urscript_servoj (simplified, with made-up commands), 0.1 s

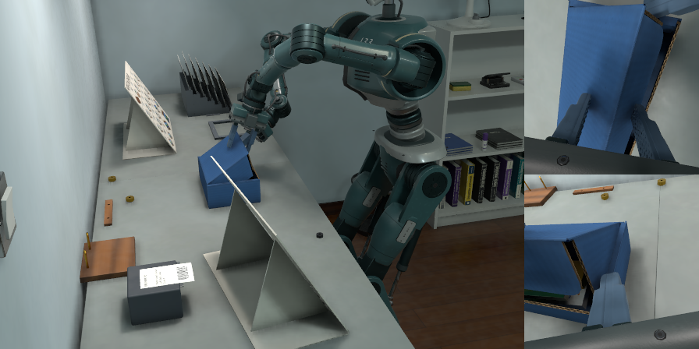R joints 81 46 -123 121 -9 -55 106, 487 -125 88, 81 29 -51, 33 -94 -1, 0. L joints 109 4 -124 94 85 -56 1, 495 -12 137, 37 0 -93, -93 1 -37, 49. Torso joints 416. Base. Camera 768 1681 786, -18 -90 -40, -98 21 -4
right: servoj([1.4204, 0.8026, -2.1395, 2.1043, -0.1569, -0.9560, 1.8585])
right: rq_move(255)
left: servoj([1.9092, 0.0740, -2.1678, 1.6396, 1.4756, -0.9787, 0.0256])
left: rq_move(142)
set_torso([0.416])
set_base([0.000, 0.000, 0.0000])

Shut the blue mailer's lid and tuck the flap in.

right: servoj([1.4181, 0.7944, -2.1454, 2.0918, -0.1375, -0.9495, 1.8545])
left: servoj([1.9207, 0.0380, -2.2361, 1.7249, 1.2367, -0.9562, 0.2739])
left: rq_move(143)
set_base([0.000, 0.000, 0.0003])
